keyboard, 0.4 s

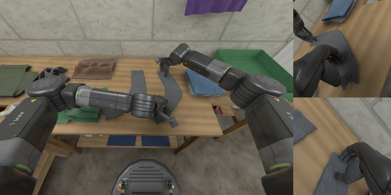R 112 476 551, 0 100 1, -26 -1 96, 40, tips 15 19 124, 21 73 126, 4 74 126, -12 75 122, -28 77 109. L 65 477 252, 1 100 0, -60 1 -80, 40, tips 15 -19 124, 21 -74 125, 4 -74 125, -12 -75 122, -28 -77 109. Base. Head 0 46. Camera 1273, 0 81 59, 100 0 0

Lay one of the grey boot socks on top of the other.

R> s2 x18 thumb 0 5 0 index 0 -9 0 middle 0 -8 0 ring 0 -7 0 little 0 -7 0 L> d2 w2 x14 thumb 0 -5 0 index 0 5 0 middle 0 6 0 ring 0 7 0 little 0 7 0
